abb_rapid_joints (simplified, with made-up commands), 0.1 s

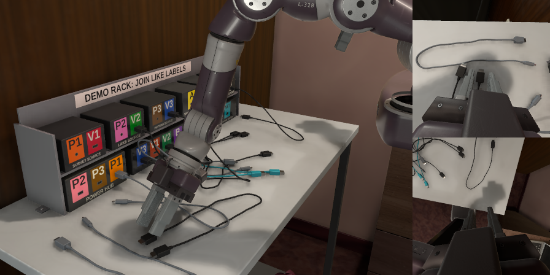R joints 32 -4 13 130 25 33 -73, 333 -299 293, 27 11 -96, 35 -94 -1, 29. L joints 21 63 10 92 72 -32 -22, 475 469 36, 16 61 -78, 97 -25 0, 32. Torso joints 841. Base. Camera 38 977 490, 48 -79 -38, -85 -52 1
T_ROB_R: MoveAbsJ [32.4,-4.1,12.9,130.4,25.4,33.3,-73.0], v10, fine, tool0;
T_ROB_R: g_MoveTo 29.1;
T_ROB_L: MoveAbsJ [21.0,62.9,10.4,92.3,72.2,-32.2,-21.9], v10, fine, tool0;
T_ROB_L: g_MoveTo 32.5;
Set_torso [841.2];
Set_base [0.0,0.0,0.0];

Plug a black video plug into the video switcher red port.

T_ROB_L: MoveAbsJ [21.1,65.0,10.9,90.4,70.9,-32.4,-20.4], v100, fine, tool0;
Set_base [0.1,0.0,0.0];
